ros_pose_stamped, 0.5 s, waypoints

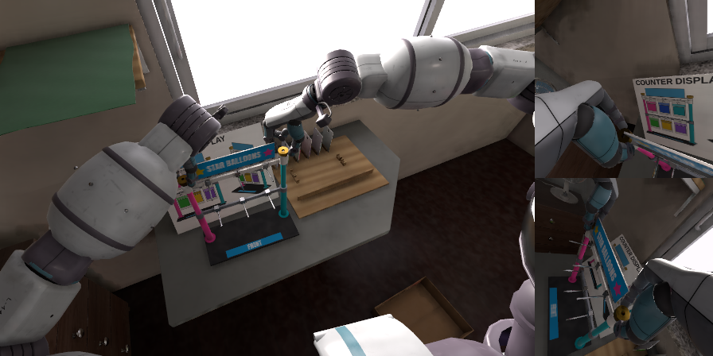R 656 152 340, 0 0 -100, 55 83 0, 13, tips 20 34 154, 23 80 156, 9 55 93. L 616 431 342, 0 -1 -100, -59 -80 1, 14, tips 22 -33 153, 23 -80 155, 8 -54 93. Base. Camera 132 279 865, 63 -9 -77, -21 -98 -5
right_pose: {position: {x: 0.6561, y: 0.1522, z: 0.3404}, orientation: {x: 0.289, y: 0.957, z: -0.001, w: 0.002}}
right_gripper: {position: 0.0129}
right_thumb: {thumb_x: 0.0203, thumb_y: 0.0339, thumb_z: 0.1536}
right_index: {index_x: 0.0230, index_y: 0.0797, index_z: 0.1556}
right_middle: {middle_x: 0.0089, middle_y: 0.0547, middle_z: 0.0931}
left_pose: {position: {x: 0.6158, y: 0.4307, z: 0.3420}, orientation: {x: 0.950, y: -0.312, z: 0.002, w: 0.004}}
left_gripper: {position: 0.0136}
left_thumb: {thumb_x: 0.0216, thumb_y: -0.0333, thumb_z: 0.1533}
left_index: {index_x: 0.0233, index_y: -0.0804, index_z: 0.1550}
left_middle: {middle_x: 0.0085, middle_y: -0.0541, middle_z: 0.0930}
base: {forward: 0.0000, left: 0.0000, turn_left: 0.000}

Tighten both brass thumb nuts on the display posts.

right_pose: {position: {x: 0.6550, y: 0.1509, z: 0.3399}, orientation: {x: 0.570, y: 0.822, z: -0.002, w: 0.001}}
right_gripper: {position: 0.0000}
right_thumb: {thumb_x: 0.0220, thumb_y: 0.0486, thumb_z: 0.1496}
right_index: {index_x: 0.0252, index_y: 0.0650, index_z: 0.1508}
right_middle: {middle_x: 0.0090, middle_y: 0.0543, middle_z: 0.0862}
left_pose: {position: {x: 0.6174, y: 0.4319, z: 0.3412}, orientation: {x: 0.806, y: -0.591, z: 0.000, w: 0.001}}
left_gripper: {position: 0.0000}
left_thumb: {thumb_x: 0.0231, thumb_y: -0.0479, thumb_z: 0.1495}
left_index: {index_x: 0.0253, index_y: -0.0671, index_z: 0.1509}
left_middle: {middle_x: 0.0085, middle_y: -0.0537, middle_z: 0.0865}
base: {forward: 0.0000, left: -0.0001, turn_left: 0.000}
